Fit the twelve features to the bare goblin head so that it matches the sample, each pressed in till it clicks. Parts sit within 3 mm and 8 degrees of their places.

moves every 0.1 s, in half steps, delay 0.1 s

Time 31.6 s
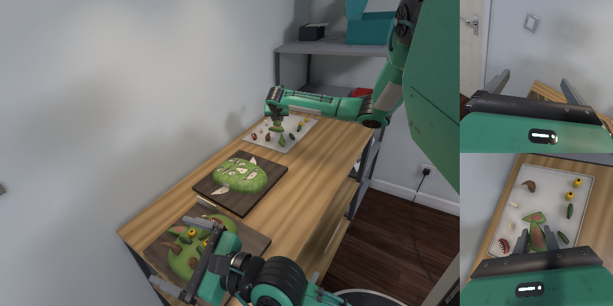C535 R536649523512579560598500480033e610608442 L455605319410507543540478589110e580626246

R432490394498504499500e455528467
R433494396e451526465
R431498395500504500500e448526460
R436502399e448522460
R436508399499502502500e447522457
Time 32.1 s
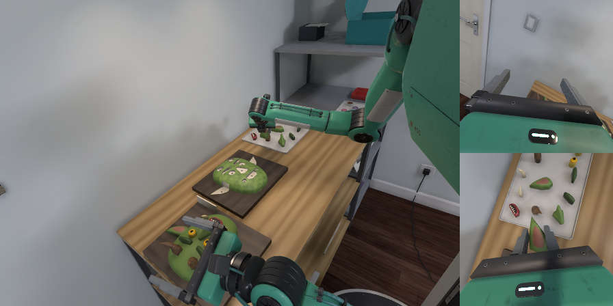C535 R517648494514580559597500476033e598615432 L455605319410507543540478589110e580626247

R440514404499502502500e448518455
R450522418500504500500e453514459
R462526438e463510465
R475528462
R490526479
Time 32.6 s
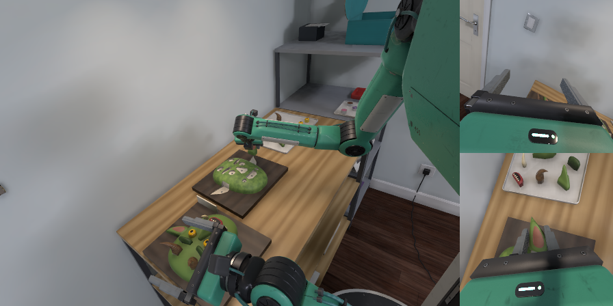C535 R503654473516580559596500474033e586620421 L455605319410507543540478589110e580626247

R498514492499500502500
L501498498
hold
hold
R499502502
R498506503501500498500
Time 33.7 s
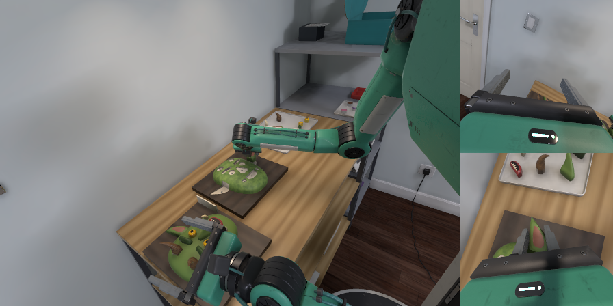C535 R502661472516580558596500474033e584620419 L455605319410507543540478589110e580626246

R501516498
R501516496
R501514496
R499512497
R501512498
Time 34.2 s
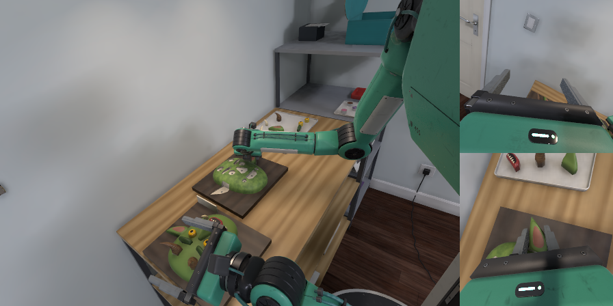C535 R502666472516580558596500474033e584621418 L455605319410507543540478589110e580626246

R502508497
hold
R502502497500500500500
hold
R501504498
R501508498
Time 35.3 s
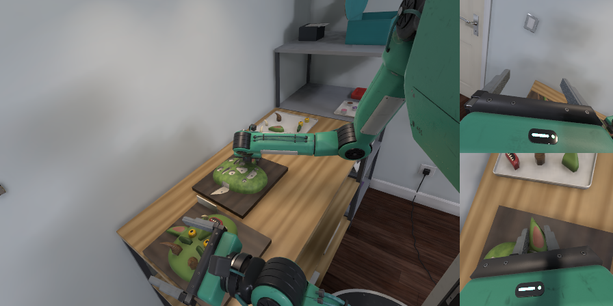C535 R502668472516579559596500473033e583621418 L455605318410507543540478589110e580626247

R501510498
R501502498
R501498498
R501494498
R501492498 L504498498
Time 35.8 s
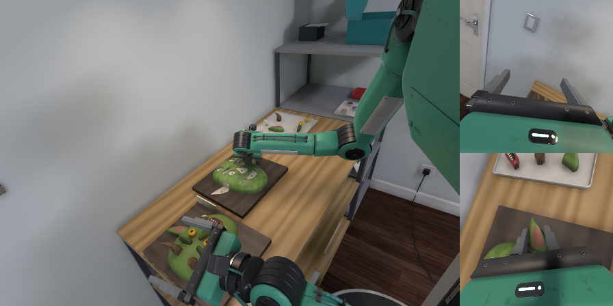C535 R502668472516579559596500473033e584621418 L455605319410507543540478589110e580626247

hold
hold
R501492498500500500510
R501492498500500500507
hold
hold
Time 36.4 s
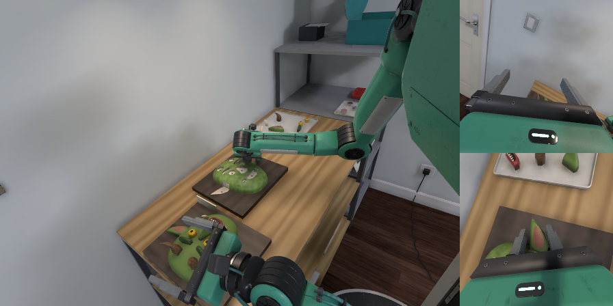C535 R502667472516579559596500473040e584621418 L455605319410507543540478589110e580626247

R504490498
R503472499
R509452516500496500500
R521436541500492500500
R534436567500488500500e536486544
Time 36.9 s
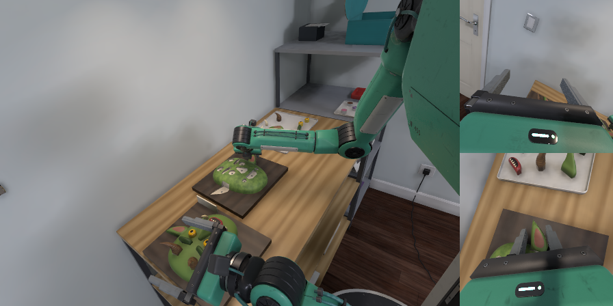C535 R502661473515579559597500475040e585620420 L455605319410507543540478589110e580626247

R544448588500482500500e546480553
R550460604500478500500e557472563
R551474610503478499500e559468562
R551492607503478499500e556466553
R549512599500480500500e550468544
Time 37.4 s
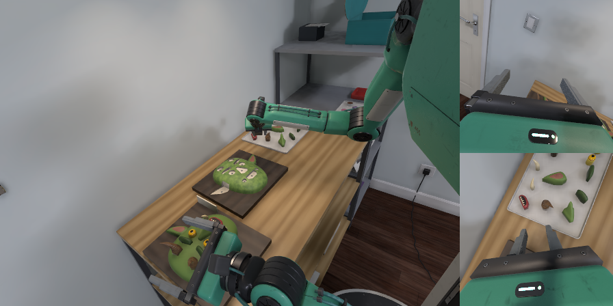C535 R514649498505579561600500491040e599614435 L455605319410507543540478589110e580626246

R544530585500482500500e540474534
R532546560502486501500
R518550534502492501500
R508540513
R502526501
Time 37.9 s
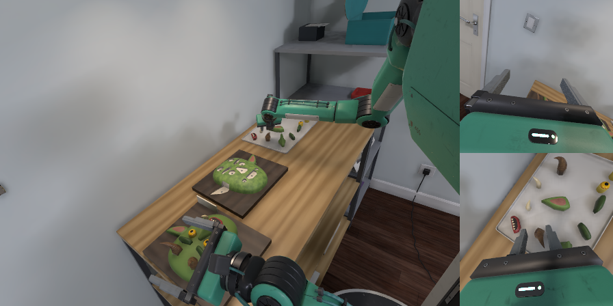C535 R523658519497579561600500506040e608608442 L455605319410507543540478589110e580626246

R502510497
hold
hold
hold
R501506498500498500500
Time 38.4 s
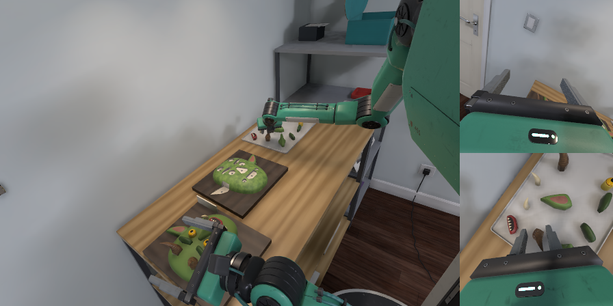C535 R524662519497579561600500506040e608608442 L455605319410507543540478589110e580626246

R501516498500494500500
R501520498
R502518497500498500500
R502514497
R501508498
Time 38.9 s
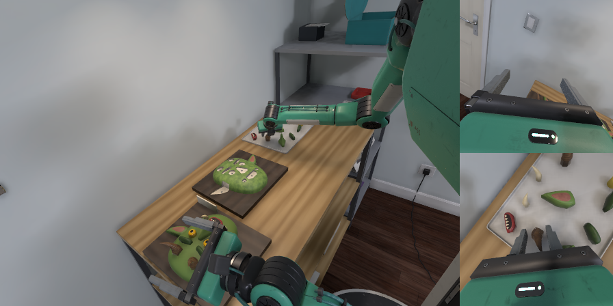C535 R524666519495579561600499509040e608609441 L455605319410507543540478589110e580626246

hold
R501500498
R502500497500500500460
hold
hold
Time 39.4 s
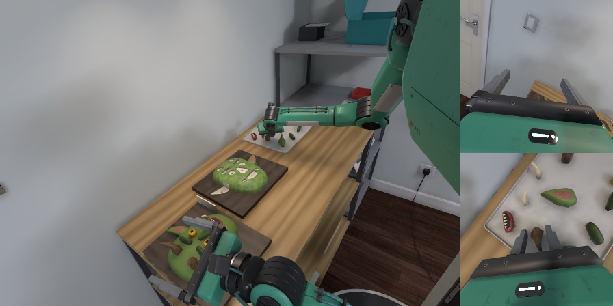C535 R524668519495579561600499509030e608609441 L455605319410507543540478589110e580626246

hold
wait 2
R497478493500510500500
R493460488500522500500e472510491
R487454479500536500500e449516482
R483456472500550500500e425518478
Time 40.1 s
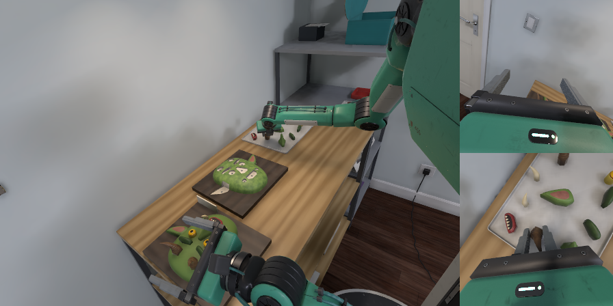C535 R523664518499579561600500501027e605610440 L455605319410507543540478589110e580626246

R481462468500558500500
R479468467500558500500
R480472465501558498500
R480474465501560498500
R480476465500558500500
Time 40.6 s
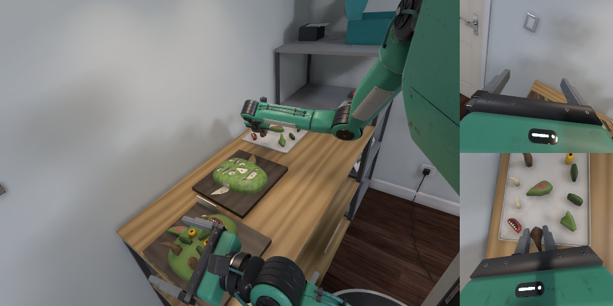C535 R517655510529579553587500451027e583613434 L455605319410507543540478589110e580626247

R480476462500558500500
R478478461500558500500
R476480460500556500500
R478482461500556500500
R476484460500558500500
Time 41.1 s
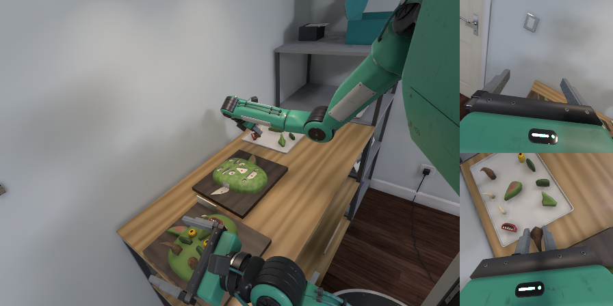C535 R511650500553579530549501413027e560608431 L455605319410507543540478589110e580626247

R475482462500558500500e407462473
R475482462500558500500e395454455
R473486458500556500500e400446462
R473488458500556500500e416440477
R472488459500558500500e429436491
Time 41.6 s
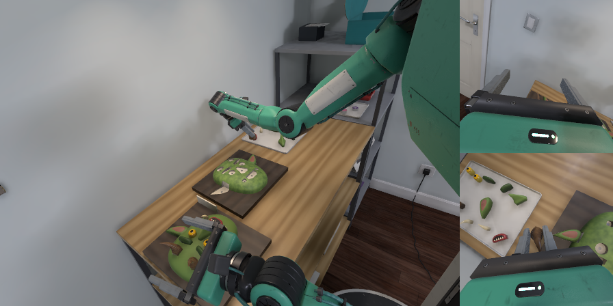C535 R504646490560580497495500400027e536597423 L455605319410507543540478589110e580626247

R471488461500556500500e444440501
R469488460500556500500e455444506
R469490460500556500500e466452508
R468492459502558501500e472460505
R468494461502558501500e479468503
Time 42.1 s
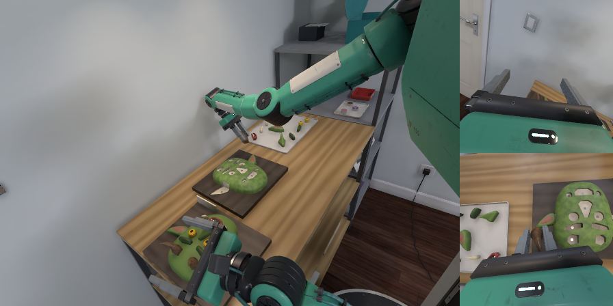C535 R495644479550580466444500417027e521583422 L455605319410507543540478589110e580626247

R467494463500558500500
R467496463500558500500
R468498466500556500500
R466502465500558500500
R466508465500558500500
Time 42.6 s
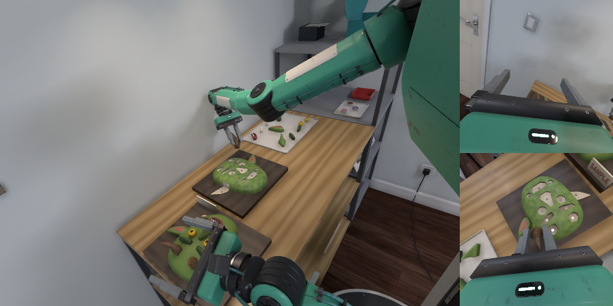C535 R485644469525580445409501459027e517578420 L455605319410507543540478589110e580626246

R466514468502556501500
R475520476502540501500
R488524485500524500500
R497516493500512500500
hold
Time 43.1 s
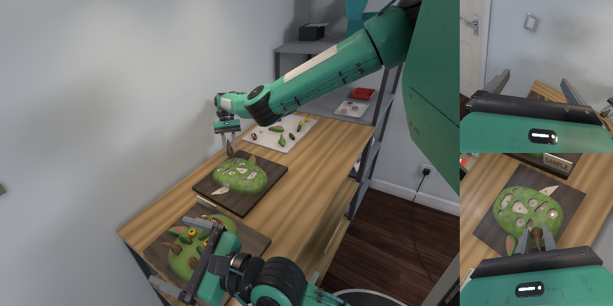C535 R478649462500580440400501501027e515578413 L455605319410507543540478589110e580626247

hold
R501496498
R501498498
R501504498499500502500
R501512498499498502500
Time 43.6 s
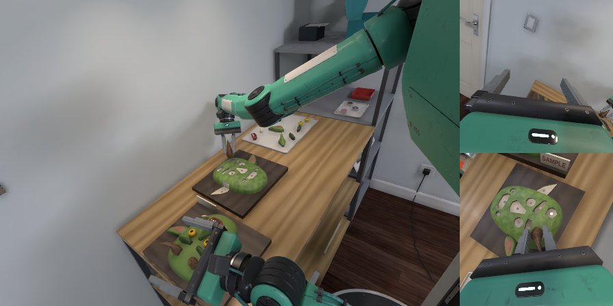C535 R477650462499580440400500502027e515578413 L455605319410507543540478589110e580626246

R501516498
R501514498
R502514497
R502514497
R501514498
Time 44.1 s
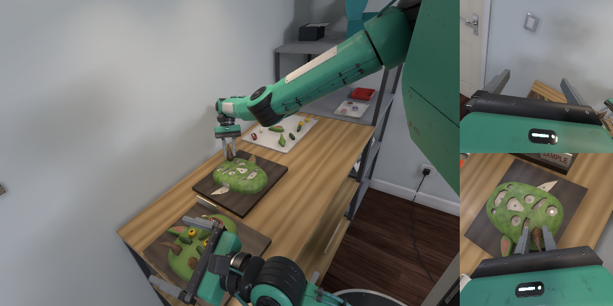C535 R477655462499580440400500501027e517580415 L455605319410507543540478589110e580626246

R501514498
hold
hold
hold
hold
R501508498
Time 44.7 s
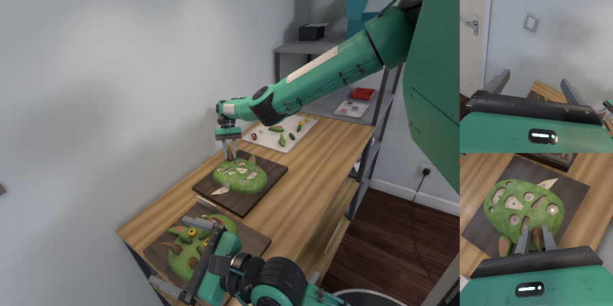C535 R477657462499580439400500501027e518581417 L455605319410507543540478589110e580626246

R501512498
R501516498
R501518498
R501518498
R501516498
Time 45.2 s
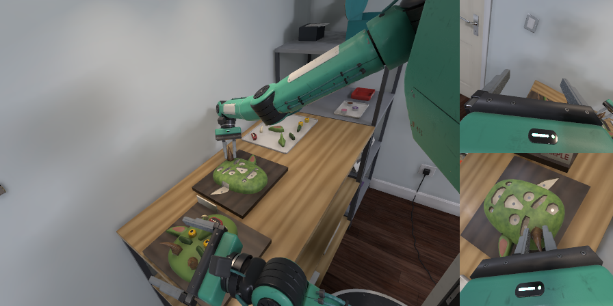C535 R477657462499579439400500501027e519580419 L455605318410507543540478589110e580626247

R501510498
R501502498
R501496498
R501492498502500501500
hold
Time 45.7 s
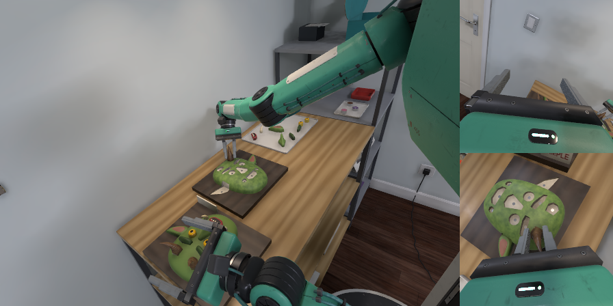C535 R477657462499579439400500501027e518581417 L455605319410507543540478589110e580626247

hold
R501492498502500501510
R501492498502500501507e495490504
R501494498500500500500e497492505
Re500498507
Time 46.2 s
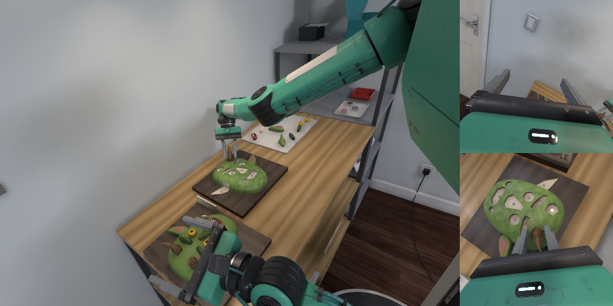C535 R477656462499580440400499501034e517580416 L455605319410507543540478589110e580626246

R502496497
R502478497
R504458501500502500500
R512434511500510500500
R522420525500518500500e479470488
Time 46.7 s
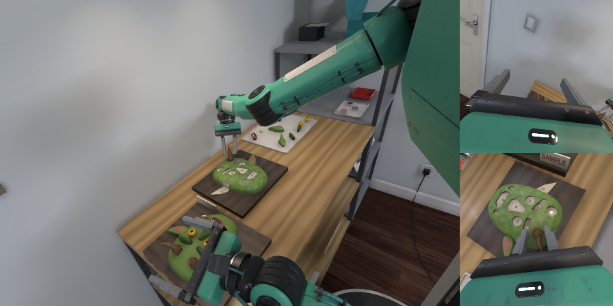C535 R477650463498580440400500503034e515579414 L455605319410507543540478589110e580626246

R538426547500532500500e474448509
R555442569500548500510e474426538
R564466580500554500500e486426556
R565488583499554497500e506456562
R565502585499556497500e521484562
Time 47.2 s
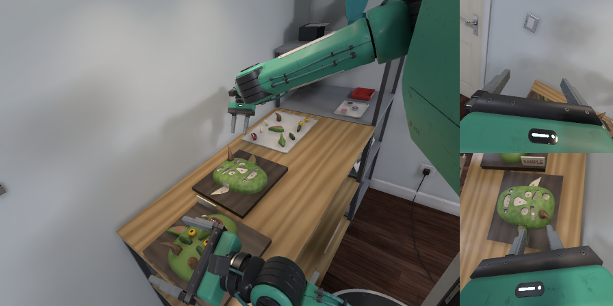C535 R490635480474580445409499542044e509564419 L455605319410507543540478589110e580626246

R564510584500556500500e528496558
R565518583502556501500e533502558
R568524585503558499500
R569530588501558498500
R567534586501556498500
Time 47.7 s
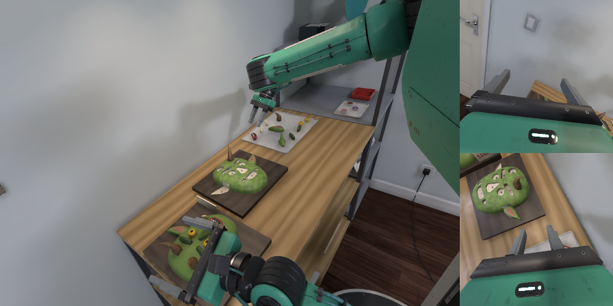C535 R508641504450580466444500583044e517562436 L455605319410507543540478589110e580626246

R567538586503556499500e548524547
R567542586502556501500
R569548583502554501500
R567550579503552499500
R556548567501544498500
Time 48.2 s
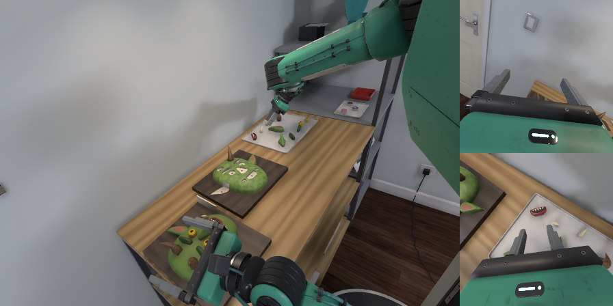C535 R526653528439579496494500600044e531568450 L455605319410507543540478589110e580626246

R545544552501534498500
R530536535503524499500
R518528517503514499500e526532498
R507514504e514528493
hold
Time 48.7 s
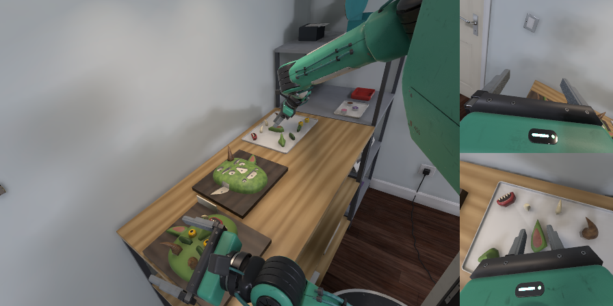C535 R535664540441580511518500598044e543575455 L455605319410507543540478589110e580626246

hold
R501498496500500500500
hold
R501506498
R501512498499500502500e517520497
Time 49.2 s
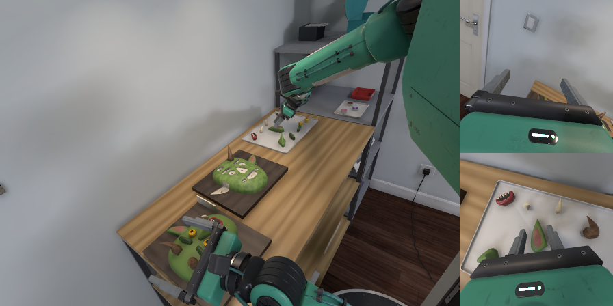C535 R535664540441580511518500598044e543576454 L455605319410507543540478589110e580626246

R502516497e519526493
R502518497e517522492
R502512497
R501508496
hold
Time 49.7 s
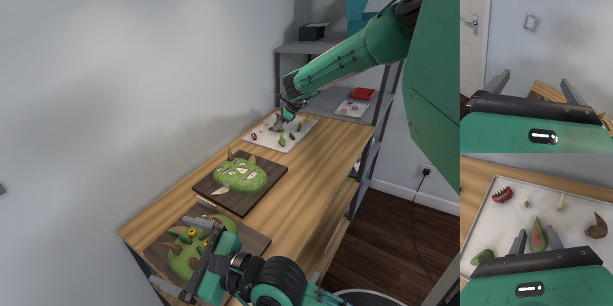C535 R535669539440579511518500598044e547581453 L455605319410507543540478589110e580626246

R503500499
R503498499500500500460
R501498498500500500460
R499496497500500500466
hold
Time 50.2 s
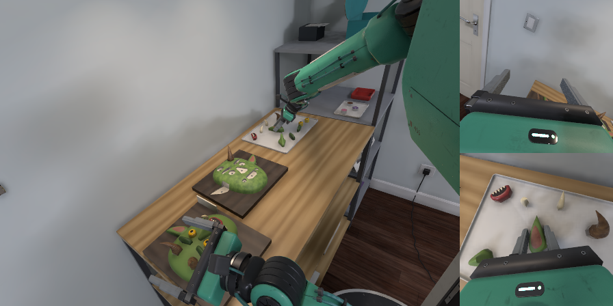C535 R535670539440580510518501598033e548582454 L455605319410507543540478589110e580626246

hold
hold
R502478494
R496458488
R481440470500496500500
R469432450500490500500
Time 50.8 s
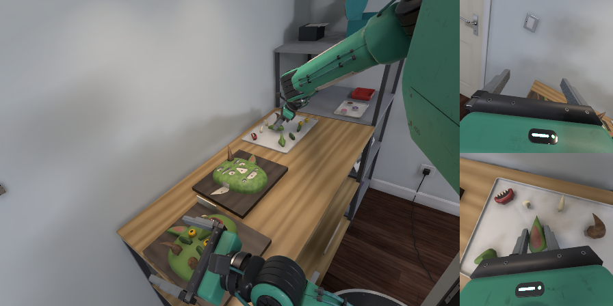C535 R534666538440580511518500598033e544580452 L455605319410507543540478589110e580626246

R456432426500488500500
R445438410500486500500
R439448401500484500500
R437458397499482502500e431470424
R435468396499482502500e437470421
